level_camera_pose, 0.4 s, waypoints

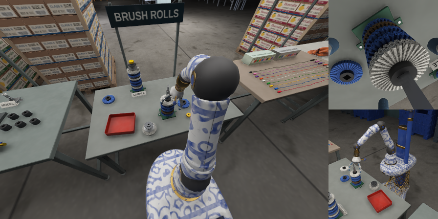R 55 551 538, -23 95 22, -70 -31 65, 132, tips 0 -74 146, 64 37 146, -64 37 147. Base. Head -17 50. Camera 723, 0 77 64, 100 0 0
R514638384477595522430469565132t500500500i500500500m500500500 B500500500 E500500

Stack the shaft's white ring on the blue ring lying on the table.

R513642385477595521430469565133t500501500
